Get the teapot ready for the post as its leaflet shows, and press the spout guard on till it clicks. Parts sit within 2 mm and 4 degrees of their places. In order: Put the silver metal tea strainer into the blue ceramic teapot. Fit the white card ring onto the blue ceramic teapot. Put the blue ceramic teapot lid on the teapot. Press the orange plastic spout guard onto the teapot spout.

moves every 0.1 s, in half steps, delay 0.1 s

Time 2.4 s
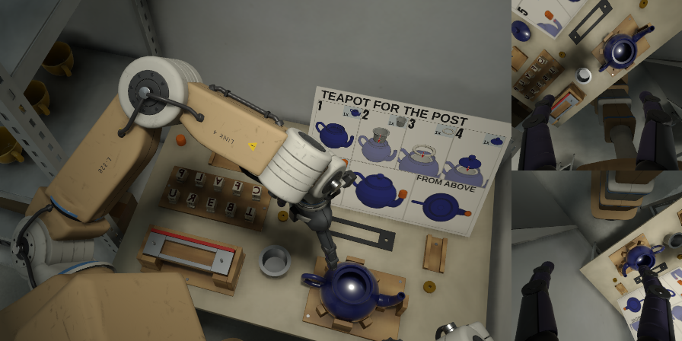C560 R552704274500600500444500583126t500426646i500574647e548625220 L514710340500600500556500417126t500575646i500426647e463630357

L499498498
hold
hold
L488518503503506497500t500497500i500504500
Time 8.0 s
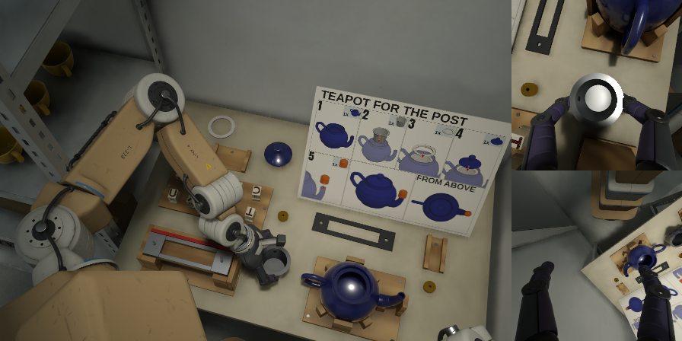C560 R552705274500600500445500583126t500426646i500574647e548625220 L498775348542591499497500400053t500536646i500466647e445678388

L512418501
L523398503500502500500
L539390504e511408484
L556392499
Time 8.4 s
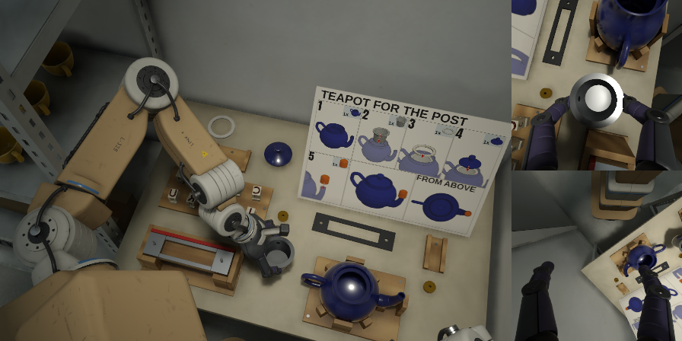C560 R552705274500600500445500583126t500426646i500574647e548625220 L501760349543590498497500400053t500536646i500466647e444666389

L576404479
L586428453
L583466436
L572496435500498500500
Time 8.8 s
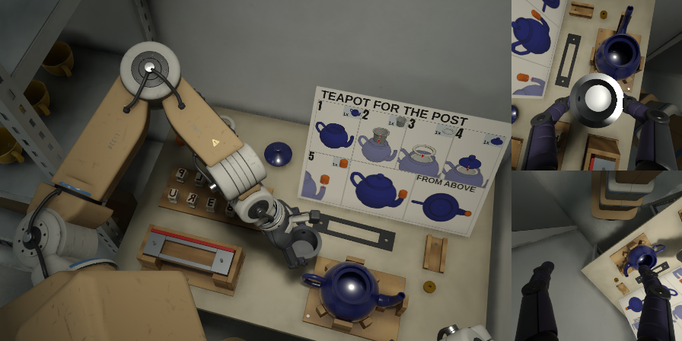C560 R552705274500600500445500583126t500426646i500574647e548626220 L515741345542591498496500400053t500536646i500466647e453651381

L547518453
L523526474
L505518491
hold
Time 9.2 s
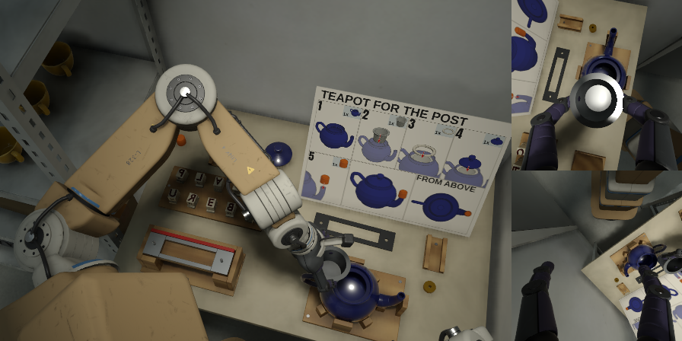C560 R552705274500600500445500583126t500426646i500574647e548626220 L527743335542591499497500400053t500536646i500466647e466653371

hold
L497498499
hold
hold
L497498499
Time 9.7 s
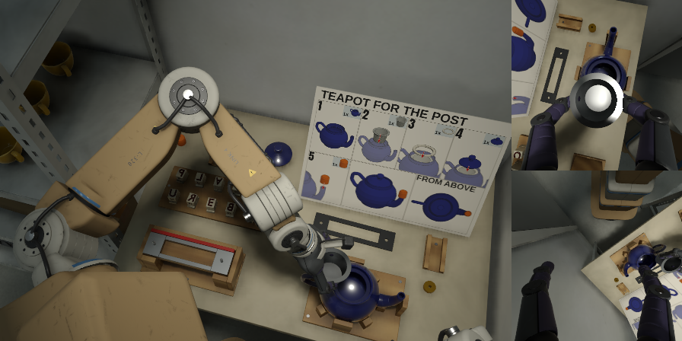C560 R552705274500600500445500583126t500426646i500574647e548626220 L527745335542591499497500400053t500536646i500466647e466654371

hold
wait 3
L516498491501500497500
L535500484
L546504480500500496500
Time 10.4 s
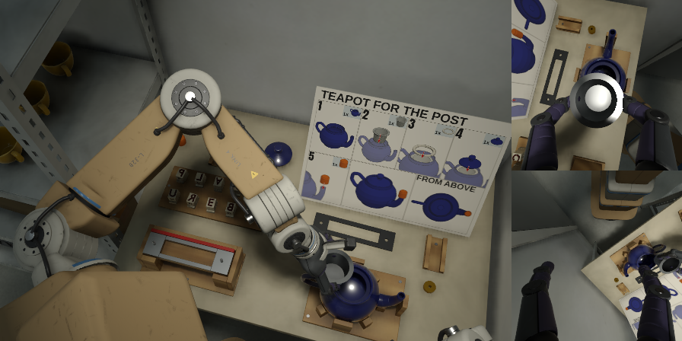C560 R552705274500600500445500583126t500426646i500574647e548626220 L530745333543590499497500400053t500536646i500466647e468655369

L546506480500498496500
L533514485
L517520490501500497500
L505526496
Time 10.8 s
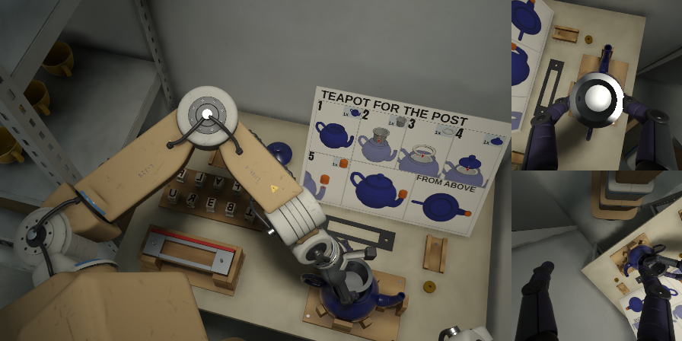C560 R552705274500600500445500583126t500426646i500574647e548626220 L538748331544590499498500400053t500536646i500466647e473657365

L500528500
L498524501
L497518499
L497508499
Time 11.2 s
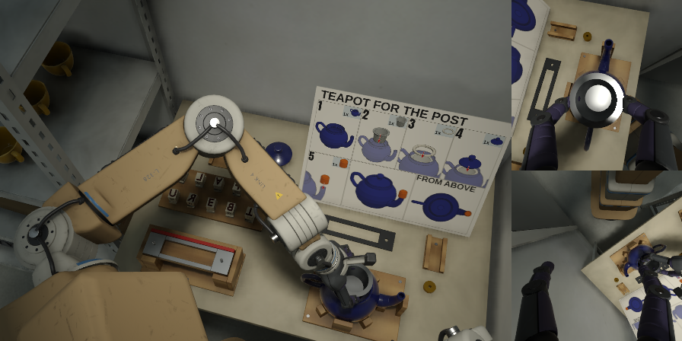C560 R552705274500600500445500583126t500426646i500574647e548626220 L538754330545589499498500400053t500536646i500466647e474662364

hold
hold
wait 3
L496498500
hold
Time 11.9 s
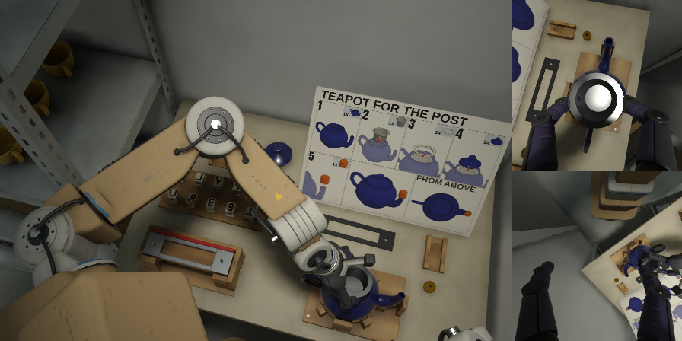C560 R552705274500600500445500583126t500426646i500574647e548626220 L538754330545589499498500400053t500536646i500466647e474663365

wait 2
Lt500496499i500507499
Lt500499500i500501500
Lt500502500i500498500
Lt500504500i500496500
Lt500511500i500490500
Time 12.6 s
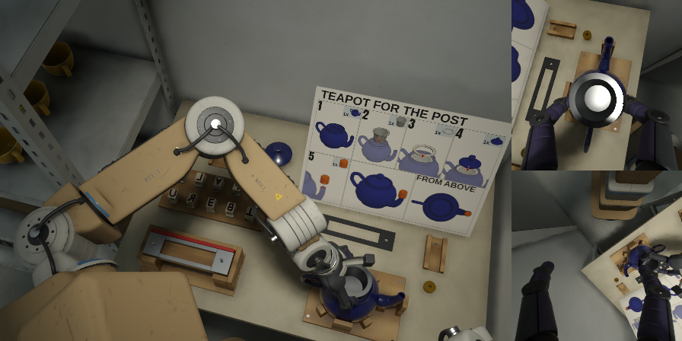C560 R552705274500600500445500583126t500426646i500574647e548626220 L538755330545589499498500400057t500537646i500464647e474663365

Lt500515500i500485499
Lt500510500
Lt500503500i500494500
Li500499500
